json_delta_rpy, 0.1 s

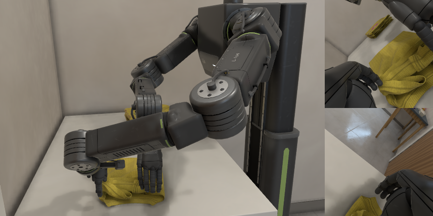R 348 242 53, -2 -17 -98, 11 98 -17, 43, tips 12 11 105, 18 67 106, 3 67 105, -10 68 102, -23 69 92. L 491 237 56, -2 -17 -98, 10 98 -18, 44, tips 12 -12 104, 18 -68 105, 3 -68 105, -10 -68 103, -23 -69 92. Base. Camera 442 948 464, -16 -95 -28, -99 17 -2

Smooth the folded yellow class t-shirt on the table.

{"right": {"position": {"x": -0.1, "y": -1.1, "z": 5.9}, "rotation": {"roll": 1.2, "pitch": 0.0, "yaw": 0.0}}, "left": {"position": {"x": -0.1, "y": -0.1, "z": 5.7}, "rotation": {"roll": 0.7, "pitch": 0.1, "yaw": 0.0}}}
